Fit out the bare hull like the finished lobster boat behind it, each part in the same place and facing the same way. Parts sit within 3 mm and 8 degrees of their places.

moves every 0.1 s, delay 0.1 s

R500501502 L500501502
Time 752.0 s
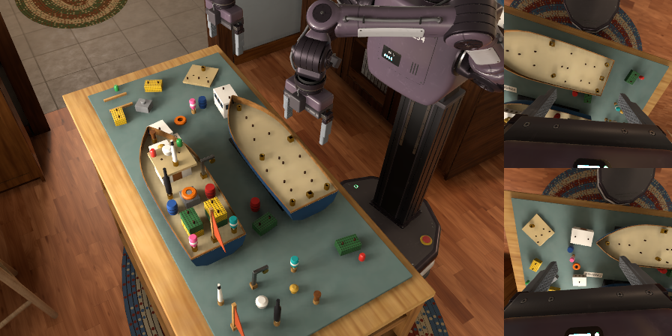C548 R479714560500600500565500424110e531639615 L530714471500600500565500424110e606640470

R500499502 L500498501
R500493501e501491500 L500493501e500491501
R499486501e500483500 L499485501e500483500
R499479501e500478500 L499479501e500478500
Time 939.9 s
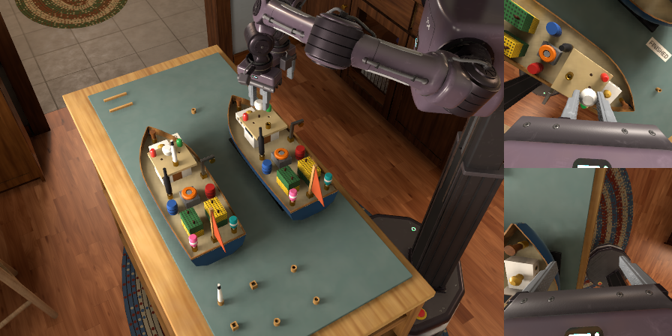C548 R517752560500600500572500570110e566649604 L502735516501600500414501552029e538641455

L501507501
L501504500
hold
hold
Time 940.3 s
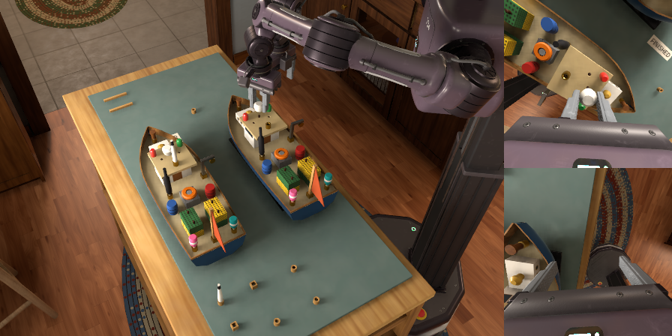C548 R517752559500600500572500570110e566649604 L502737517500600500414500552029e538642456

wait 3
L502501497
hold
L501500498
hold
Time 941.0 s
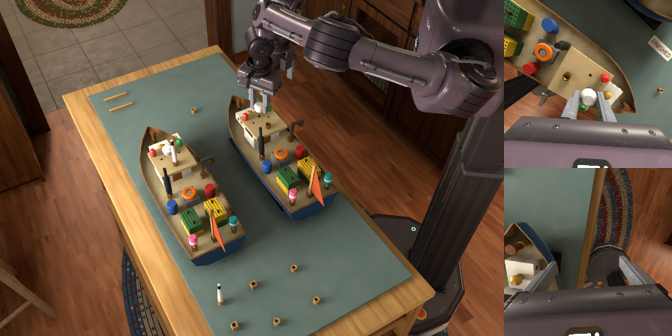C548 R517752559500600500572500570110e566649604 L502737516500600500414500552029e538642455

hold
L501507499
L501512499
L501512499
L501508499
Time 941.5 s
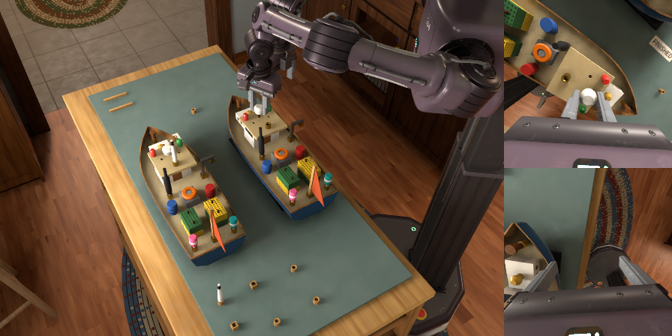C548 R517752559500600500572500570110e566649604 L502740516501600500414501552029e537644455

L501506499
L501506499
L502507499
L502508499
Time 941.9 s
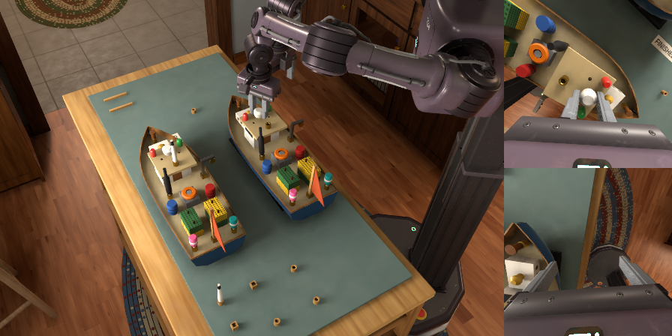C548 R517752559500600500572500570110e566649604 L502742516500600500414500552029e537645455

hold
hold
hold
L501501499500500501510
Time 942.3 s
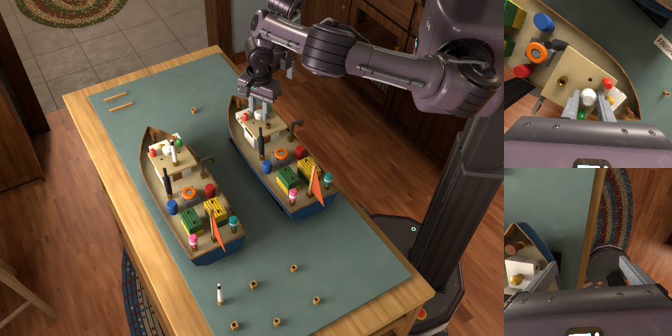C548 R517752559500600500572500570110e566649604 L502744516500600500414500552029e537646456

hold
hold
hold
hold
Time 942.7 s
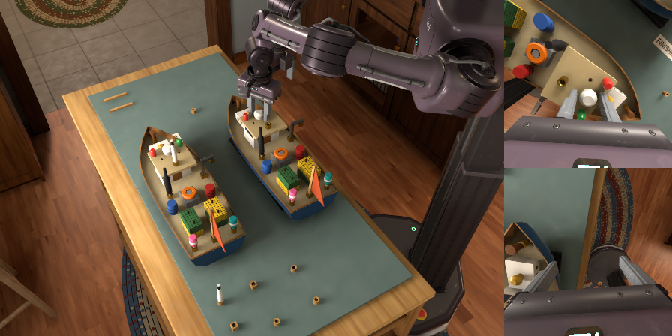C548 R517752559500600500572500570110e566649604 L502744516500600500414500552039e537646455

hold
L501497499
L501490499
L501482498500500500493
L502476497
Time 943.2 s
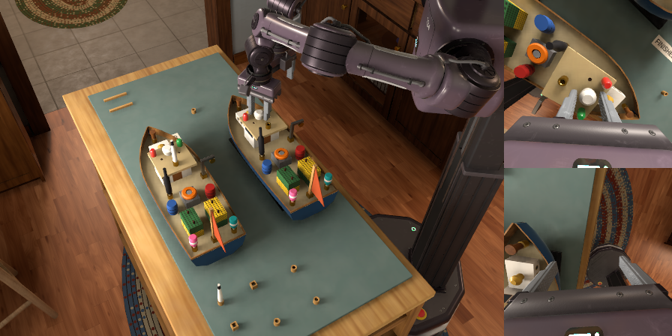C548 R517752559500600500572500570110e566649604 L502741516500600500414500552039e537644455

L502474490
L502478480
L501483468e506486475
L501486456e508487466
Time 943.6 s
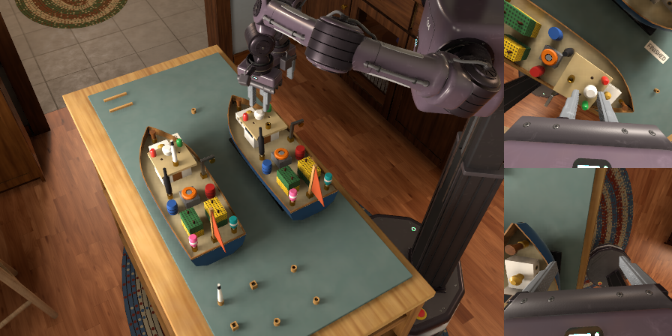C548 R517752560500600500572500570110e566649604 L502731510500600500415500552032e540637446

L500491449e509492460
L500497447e510497461
L499502447e511499463
L497505447e512501465
